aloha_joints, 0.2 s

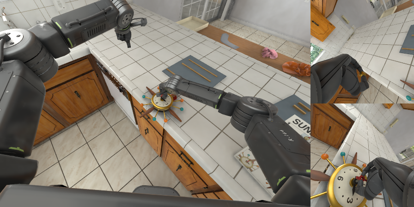R joints 65 16 -87 69 43 -47 43, 620 -8 90, 0 0 -100, 92 39 0, 4, tips 15 26 90, 16 49 91, 5 37 55, -8 34 50, -17 32 45. L joints 96 25 -91 64 62 -74 61, 704 167 341, 0 0 -100, -95 -31 0, 2, tips 15 -28 90, 15 -49 92, 5 -37 54, -8 -33 49, -17 -32 46. Torso joints 932. Base. Head 4 53. Camera 130 5 673, 59 4 -80, 6 -100 0
[1.674, 0.429, -1.597, 1.118, 1.086, -1.285, 1.073, 0.02, 0.015, -0.028, 0.090, 0.015, -0.049, 0.092, 0.005, -0.037, 0.054, -0.008, -0.033, 0.049, -0.017, -0.032, 0.046, 1.126, 0.288, -1.518, 1.197, 0.759, -0.822, 0.754, 0.05, 0.015, 0.026, 0.090, 0.016, 0.049, 0.091, 0.005, 0.037, 0.055, -0.008, 0.034, 0.050, -0.017, 0.032, 0.045, 0.932, 0.000, 0.000, 0.000, 0.063, 0.931]

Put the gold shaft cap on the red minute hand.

[1.674, 0.429, -1.597, 1.117, 1.086, -1.285, 1.073, 0.00, 0.016, -0.034, 0.087, 0.016, -0.043, 0.089, 0.005, -0.037, 0.054, -0.008, -0.033, 0.049, -0.017, -0.032, 0.046, 1.120, 0.287, -1.519, 1.192, 0.755, -0.815, 0.753, 0.00, 0.016, 0.032, 0.087, 0.017, 0.042, 0.088, 0.005, 0.037, 0.055, -0.008, 0.034, 0.049, -0.017, 0.032, 0.046, 0.932, 0.000, 0.000, 0.000, 0.064, 0.931]
